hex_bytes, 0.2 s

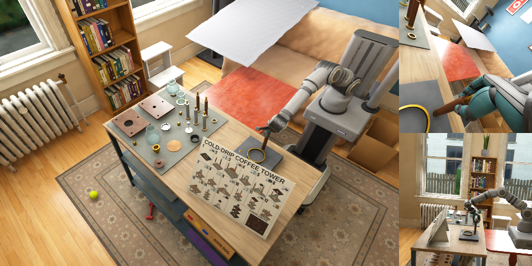R 341 911 787, 0 100 0, 26 0 97, 13, tips 13 25 104, 19 51 105, 3 50 105. Base. Camera 1063, -1 75 66, 100 1 0

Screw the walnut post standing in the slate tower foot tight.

7FC7F67F5800800800C8C7E974B82C80B89A8267FD84B81A800800800
